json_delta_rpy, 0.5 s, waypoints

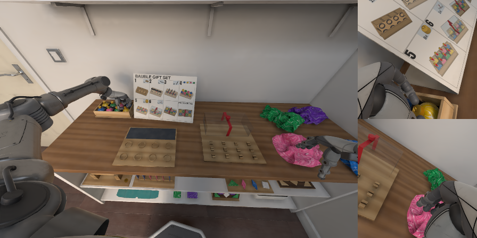R 478 -400 959, 0 0 -100, 100 0 0, 104, tips 9 -10 133, 25 112 135, 6 113 135, -11 113 131. L 705 555 860, 0 0 -100, -83 56 0, 9, tips 17 -32 122, 18 -69 123, 7 -47 80, -11 -43 71. Base. Head 14 42. Camera 136 21 1371, 72 18 -67, 24 -97 0

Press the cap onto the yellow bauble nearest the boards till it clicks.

{"right": {"position": {"x": 0.0, "y": -0.2, "z": -0.1}, "thumb": {"thumb_x": 0.0, "thumb_y": 0.1, "thumb_z": 0.0}, "index": {"index_x": 0.0, "index_y": -0.1, "index_z": 0.0}, "ring": {"ring_x": 0.0, "ring_y": -0.1, "ring_z": 0.0}}, "left": {"position": {"x": 1.1, "y": -0.6, "z": 10.8}, "rotation": {"roll": -0.5, "pitch": -0.1, "yaw": 0.0}, "grip": 0.01, "thumb": {"thumb_x": 1.3, "thumb_y": -6.7, "thumb_z": 0.1}, "index": {"index_x": 0.0, "index_y": 5.0, "index_z": 0.1}, "middle": {"middle_x": 0.0, "middle_y": -0.1, "middle_z": 0.3}, "ring": {"ring_x": 0.0, "ring_y": 0.0, "ring_z": 0.1}}, "base": {"forward": 0.0, "left": -0.1, "turn_left": 0.0}}
